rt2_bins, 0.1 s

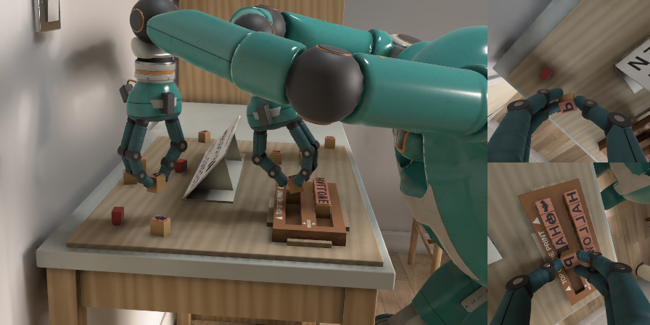R 389 124 78, -31 4 -95, -84 45 29, 17, tips 0 -17 145, 12 19 147, -12 15 146. L 611 155 89, 1 0 -100, -80 -60 -1, 18, tips 0 17 145, 12 -16 146, -12 -19 147. Base. Camera 559 1097 382, -9 -96 -28, -100 8 3

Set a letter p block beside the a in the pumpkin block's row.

0 129 127 126 129 127 127 251 128 128 128 128 128 128 128 128 128 128 128 128 128 128 128 250 128 128 128 128 128 128 128 128 128 128 128 128
